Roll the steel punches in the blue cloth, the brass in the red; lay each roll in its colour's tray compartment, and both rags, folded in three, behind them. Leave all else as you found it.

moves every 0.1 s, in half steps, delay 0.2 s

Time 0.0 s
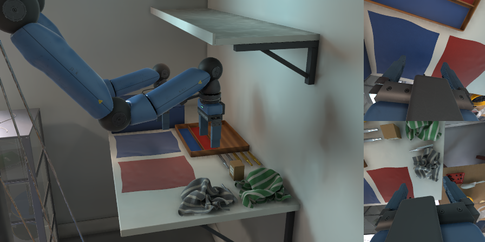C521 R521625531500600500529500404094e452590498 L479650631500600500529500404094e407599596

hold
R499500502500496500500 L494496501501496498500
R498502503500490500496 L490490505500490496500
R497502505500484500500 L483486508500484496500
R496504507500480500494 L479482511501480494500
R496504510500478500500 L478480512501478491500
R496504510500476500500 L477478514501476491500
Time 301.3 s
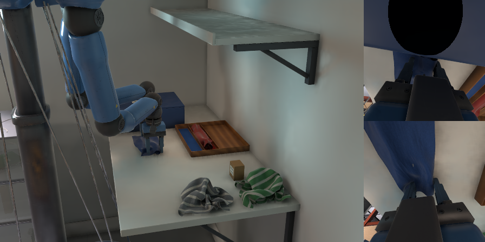C521 R470679623500600500598500521046e438616550 L460679669500600500598500521051e391618629

hold
hold
hold
hold
hold
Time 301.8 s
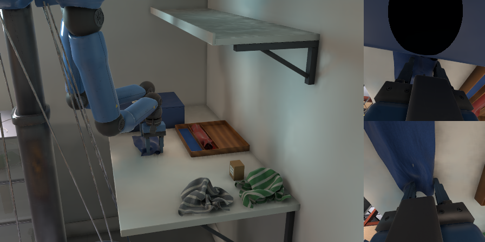C521 R470679623500600500598500521046e438616550 L460679669500600500598500521051e391618629

hold
hold
hold
hold
hold
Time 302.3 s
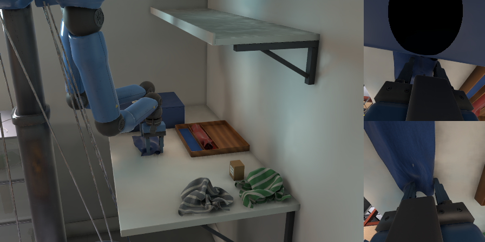C521 R470679623500600500598500521046e438616550 L460679669500600500598500521051e391618629

hold
hold
hold
hold
hold
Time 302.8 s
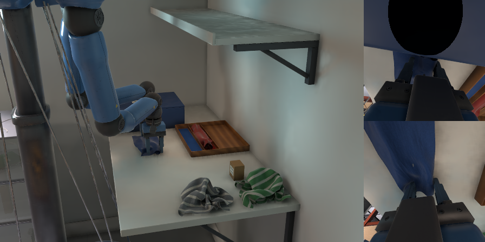C521 R470679623500600500598500521046e438616550 L460679669500600500598500521051e391618629

hold
hold
hold
hold
hold
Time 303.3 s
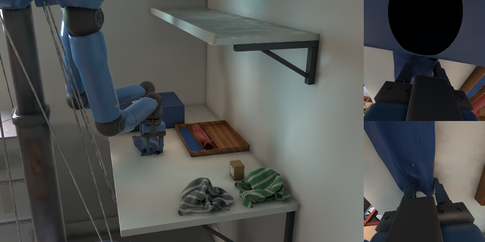C521 R470679623500600500598500521046e438616550 L460679669500600500598500521051e391618629

hold
hold
hold
hold
R500500500500500500490 L500500500500500500490
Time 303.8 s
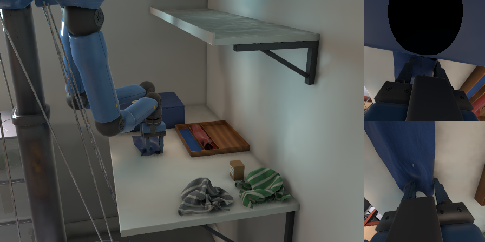C521 R470679623500600500598500521046e438616550 L460679669500600500598500521051e391618629

hold
hold
hold
hold
hold
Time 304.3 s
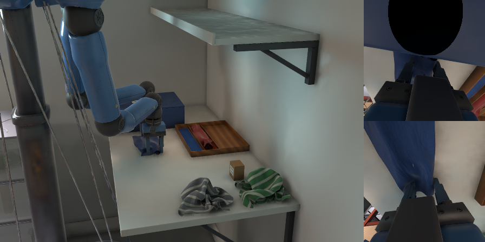C521 R470679623500600500598500521044e438616550 L460679669500600500598500521041e391618629

hold
hold
hold
hold
hold
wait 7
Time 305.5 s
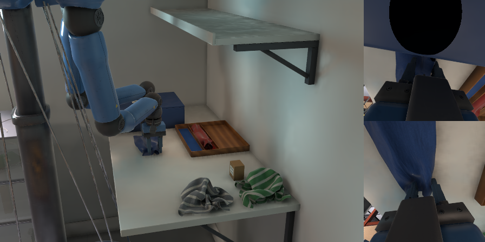C521 R470679623500600500598500521036e438616550 L460679669500600500598500521041e391618629

hold
hold
hold
hold
hold
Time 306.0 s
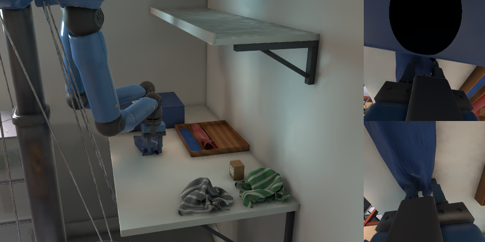C521 R470679623500600500598500521036e438616550 L460679669500600500598500521041e391618629

hold
hold
hold
hold
hold
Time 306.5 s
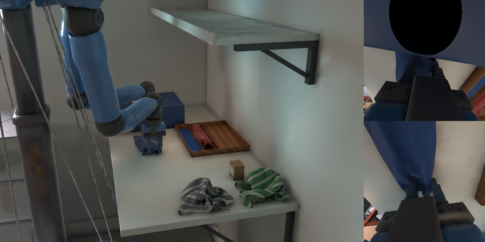C521 R470679623500600500598500521036e438616550 L460679669500600500598500521041e391618629

hold
hold
hold
hold
hold
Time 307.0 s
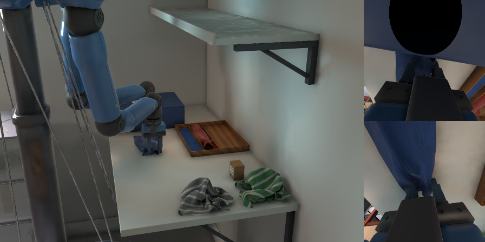C521 R470679623500600500598500521036e438616550 L460679669500600500598500521041e391618629

hold
hold
hold
hold
hold
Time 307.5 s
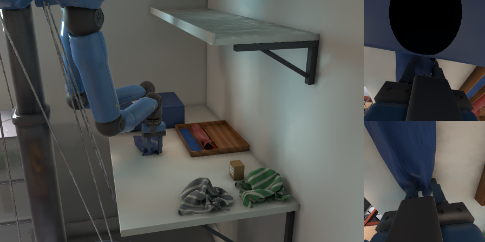C521 R470679623500600500598500521036e438616550 L460679669500600500598500521041e391618629

hold
hold
hold
hold
hold
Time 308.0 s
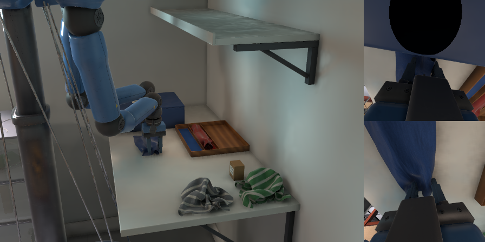C521 R470679623500600500598500521036e438616550 L460679669500600500598500521041e391618629

hold
hold
hold
hold
hold
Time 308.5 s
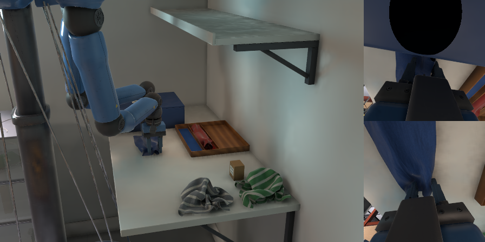C521 R470679623500600500598500521036e438616550 L460679669500600500598500521041e391618629

hold
hold
R501500498500500500490 L500500500500500500490
hold
R500500500
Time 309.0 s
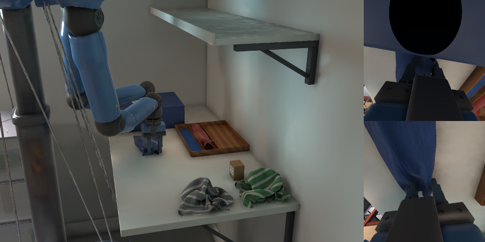C521 R470679623500600500598500521036e438616550 L460679669500600500598500521041e391618629

hold
hold
L500500500500500500497
hold
hold
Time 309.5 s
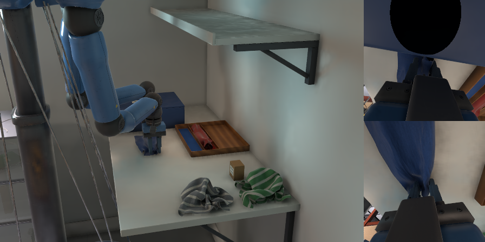C521 R470679623500600500598500521026e438616550 L460679669500600500598500521028e391618629

R502500501500500500490 L500500500501500498490
R502500501500500500490 L500500500501500498490
R500500500500500500490
hold
hold
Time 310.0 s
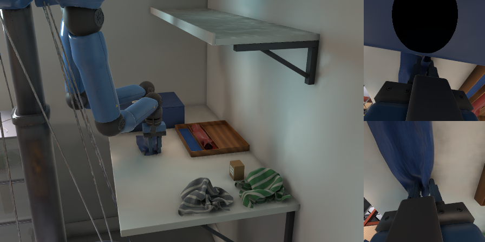C521 R470679623500600500598500521016e438616550 L460679669501600500598499521019e391618629

hold
R500500500500500500492 L500500500500500500491
hold
hold
hold
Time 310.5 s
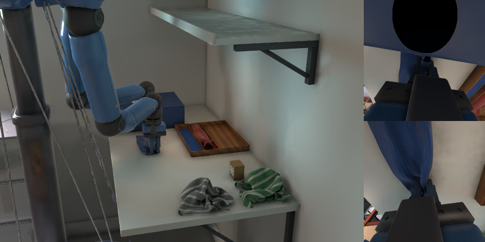C521 R470679623500600500598500521010e438616550 L460679669500600500598500521017e391618629

hold
hold
R501500498500500500495 L502502501500500500495
L502502501500500500495
hold
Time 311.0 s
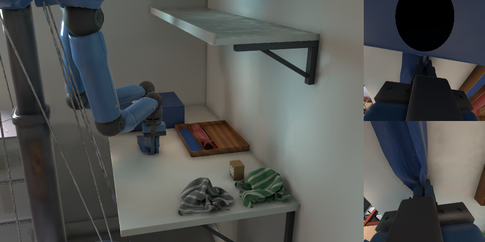C521 R470679623500600500598500521006e438616550 L460679669500600500598500521007e391618629

hold
hold
R502500501
hold
hold
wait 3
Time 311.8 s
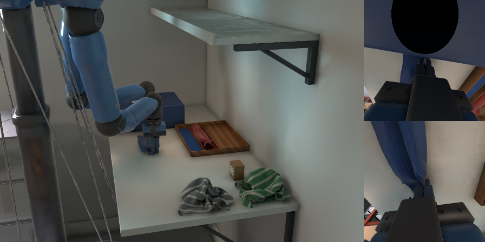C521 R470679623500600500598500521006e438616550 L460679669500600500598500521007e391618629

R501494498 L501494498
R502486497 L504486498
R505478496 L506478499
R505474496 L506474499
R505474496 L504472498
R505472496 L504472498
R506474494 L506474499
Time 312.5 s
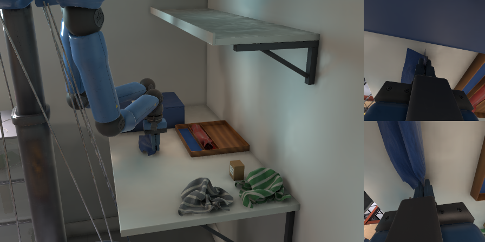C521 R471674622500600501598500521006e438616549 L461674669500600500598500521007e392618629

R506476494 L506474499
R505480496 L503478499
R502484497 L503484499
hold
L500496500
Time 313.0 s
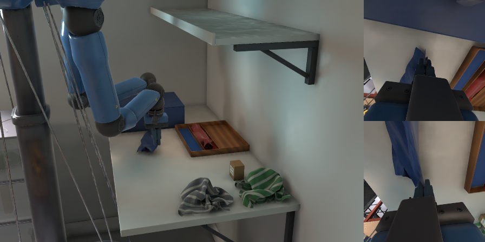C521 R473667621500600500598500521006e438616549 L463667668500600500598500521007e393618630

hold
hold
hold
B499499500
B493493500
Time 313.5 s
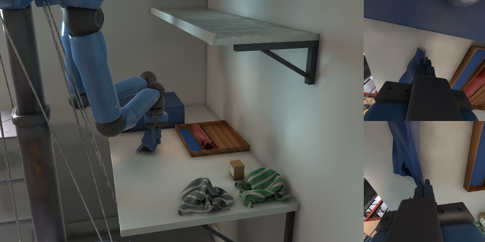C521 R473667621500600500598500521006e438616549 L463667668500600500598500521007e393618630

B484484500
B476477500
B473474501
B476477501
B484485500
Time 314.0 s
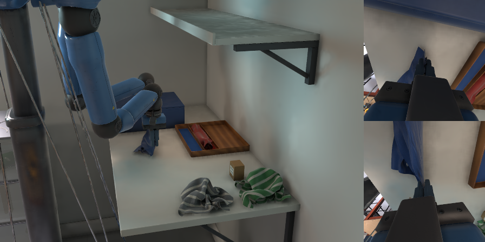C521 R468667613500600500598500521006e432616538 L458668660500600500598500521007e387618619

L505502508499500502500
hold
hold
hold
hold
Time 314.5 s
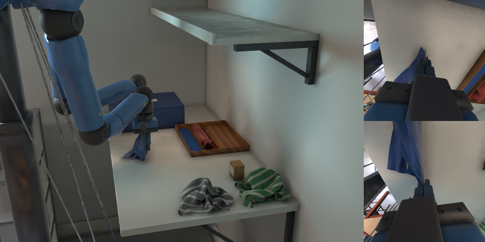C521 R464667605500600500598500522006e430616533 L454667653500600500598500521007e384618615

hold
hold
hold
hold
hold
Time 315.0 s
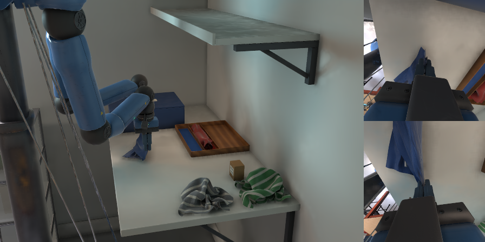C521 R464667605500600501598500522006e429616533 L453667652500600500598500521007e384618614

hold
hold
hold
hold
hold
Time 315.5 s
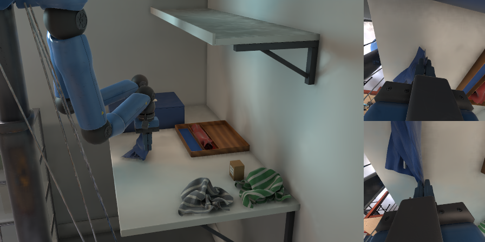C521 R464667605500600500598500522006e430616533 L454667653500600500598500521007e384618615

hold
hold
hold
hold
hold
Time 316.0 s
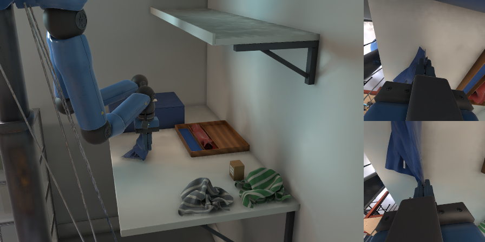C521 R464667606500600500598500522006e430616533 L454667653500600500598500521007e384618615

hold
hold
hold
hold
R503504499 L503504499
R507508500 L507508500
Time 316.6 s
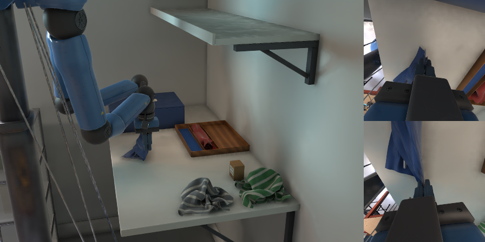C521 R464667606500600500598500522006e430616533 L454667653500600500598500521007e384618615

R512512500 L512512500
R513514501 L513514501
R513516501 L513516501
R514516500 L514516500
R514516500 L514516500
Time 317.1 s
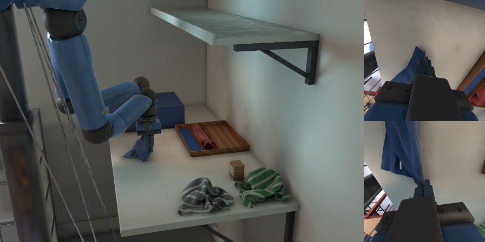C521 R466670606500600500598500521006e431615534 L456670653500600500598500521007e386618616

R514514500 L514514500
R514512500 L513512499
R514510497 L513510499
R513508494 L515508495
R514506490 L514506490
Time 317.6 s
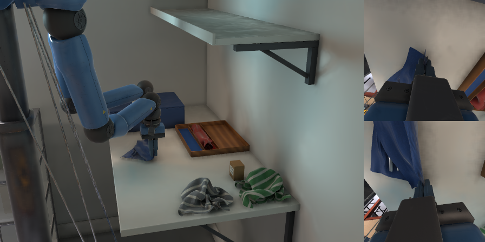C521 R471675605500600500598500522006e432615535 L461675653500600500598500521007e389618617

R515506483 L513506482
R515506476 L517506477
R515504472 L517504473
R516504470 L516502470
R516502470 L516502470
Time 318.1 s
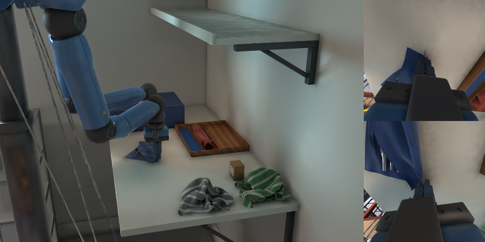C521 R474676601500600500598500522006e432616533 L464676649500600500598500521007e391618618

R517502468 L516502470
R516500467 L516500470
R516500467 L515500469
R516500467497500501500 L514500466
R515500465 L515500465
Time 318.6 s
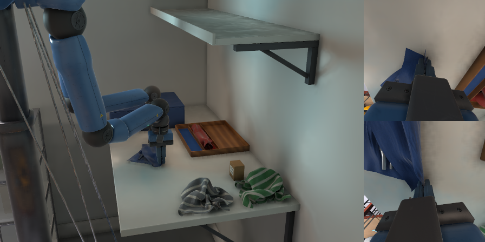C521 R479677592500600501598500522006e431617528 L469677640500600500598500521007e392618618

R516500463 L516500463
R516500463 L516500463
R516500460 L516498460
R517500458 L516498460
R517500458 L516500460
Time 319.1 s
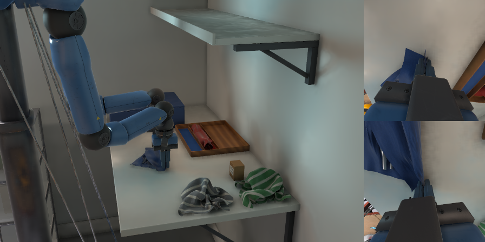C521 R483677583500600500598500522006e429617524 L473677630500600500598500521007e395618618

R516500460 L516500460
R516500460 L516500460
R516498460 L516500460
R514500462 L516500463
R513500464 L515500465
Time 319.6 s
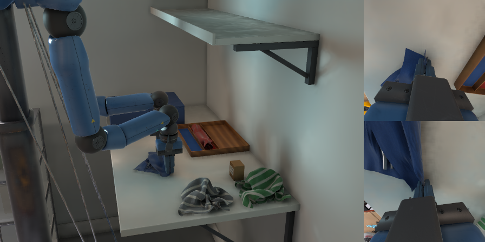C521 R488677571500600500598500522006e427618520 L478677618500600500598500521007e398618617

R514500466 L512498465
R513500468 L513498468
R512500470 L512500470
R511500471 L511500474
R510500476 L510500476
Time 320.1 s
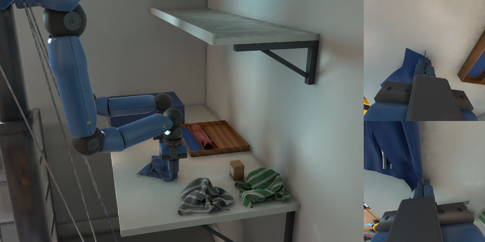C521 R492677562500600500598500522006e426618518 L482677609500600500598500521007e402617616

R511500479 L510500476
R512502477 L511502479
R511502479 L510502480
R510502480 L510502480
R508502479 L510502480
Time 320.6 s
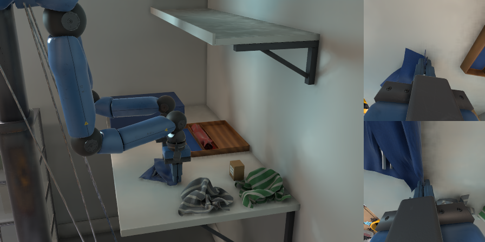C521 R495677555500600500598500521006e425618517 L485677603500600500598500521007e406617615

R507504481 L509504482
R507502485 L507504485
R507502488 L505502489
R506502490 L504502490
hold
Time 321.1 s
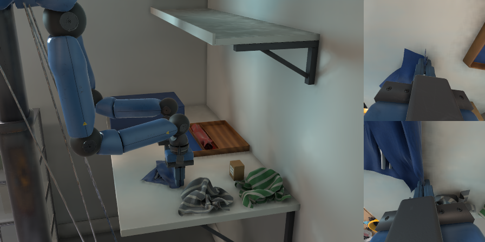C521 R497678551500600500598500522006e425618516 L487678599500600500598500521007e409616614

L501500498
hold
hold
R501500498500500500503 L500500500500500500505
hold
R500500500500500500511 L500500500500500500510
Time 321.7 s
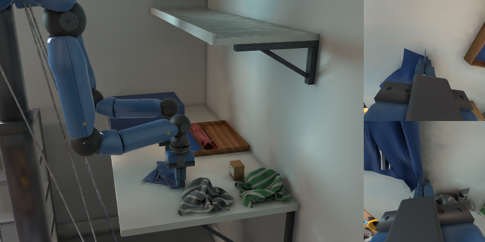C521 R497678550500600499598500521006e425618516 L487678598500600500598500521007e409616613

hold
R500500500501500498509 L500500500500500500509
R500498500
R500498500500500500500 L500498500
R497492501 L498492499
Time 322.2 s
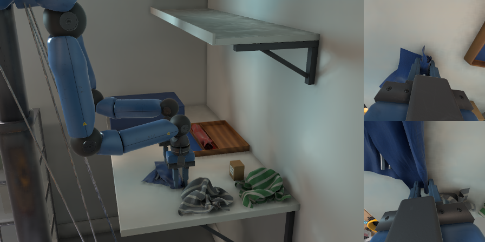C521 R497678550500600500598500521026e425618516 L487678598500600500598500521026e409616613

R496486500 L496486500
R492478497 L490478501
R488470497500500500503 L485470502500500500503
R483462497 L482462503
R480458497500500500504 L479458503500500500504
